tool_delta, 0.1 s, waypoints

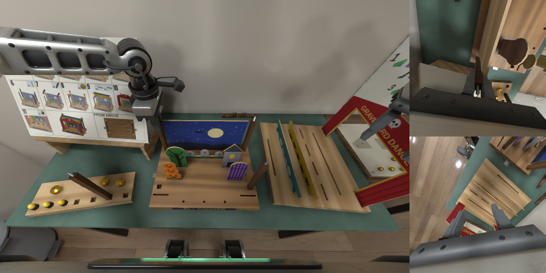R 367 245 173, 0 100 -1, -70 0 71, 60. L -149 358 325, 0 100 0, -1 0 -100, 13. Base. Head 0 52. Camera 527, 0 79 61, 100 0 0

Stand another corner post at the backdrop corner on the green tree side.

R500500500500499501500 L500500505500500499487 B500500500 E498496
